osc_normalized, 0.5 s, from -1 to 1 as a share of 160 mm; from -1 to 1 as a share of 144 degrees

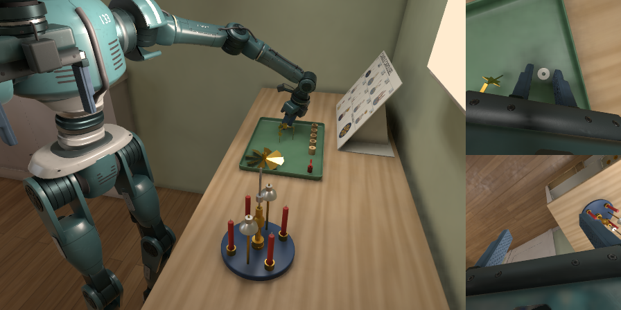R 362 -229 404, 0 0 -100, 0 100 0, 110. L 343 645 24, -35 8 -93, 21 98 0, 32. Base. Camera 814 -423 598, -48 70 -53, 83 56 -1

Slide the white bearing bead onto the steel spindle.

[0.000, 0.000, 0.000, 0.000, 0.000, 0.000, -1.00, -0.003, 0.000, -0.019, 0.003, -0.001, 0.000, 1.00, 0.000, 0.000, 0.000]
